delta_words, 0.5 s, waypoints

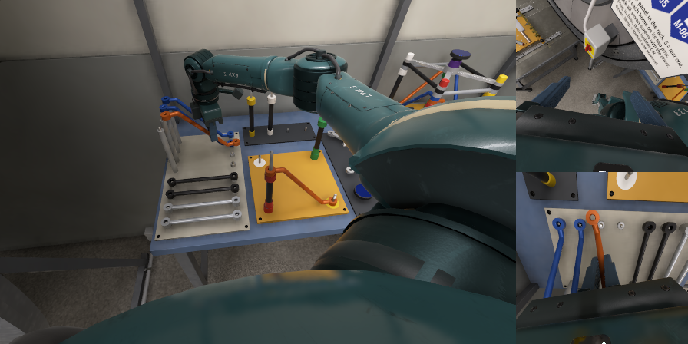R -134 464 564, 0 100 -1, 38 -1 -92, 10. L -292 35 -236, -35 84 41, 68 -8 73, 110. Base. Head -42 48. Camera 559, 0 74 67, 100 0 0

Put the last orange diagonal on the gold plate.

R right 73 up 23 near 5 ccw 57 tipleft 1 close 10 L right 0 B500500500 E501500
